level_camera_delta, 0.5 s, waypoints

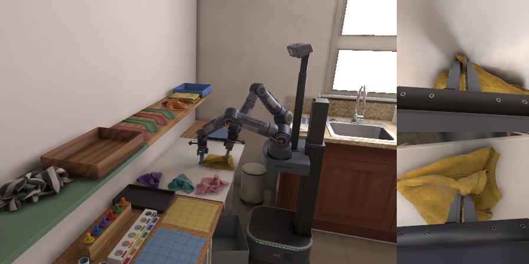R 218 854 1925, -20 98 5, -26 0 -97, 3. L 39 914 1949, 0 100 0, 26 0 97, 9. Base. Camera 1670, 0 33 94, 100 -1 0

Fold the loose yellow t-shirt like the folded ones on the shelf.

R500499501500500500499 L503490503500500500495 B500500500
